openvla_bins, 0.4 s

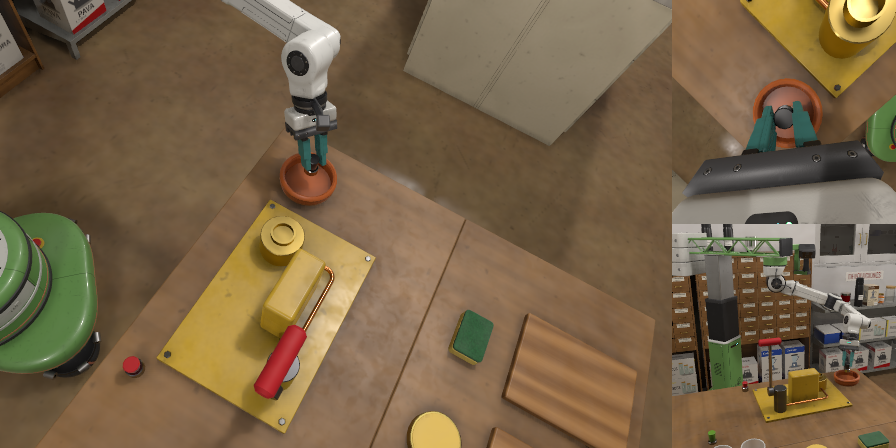R -48 -137 992, 3 77 64, -87 33 -36, 26. Camera 897, 18 -46 -87

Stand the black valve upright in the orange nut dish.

128 128 131 128 127 128 1
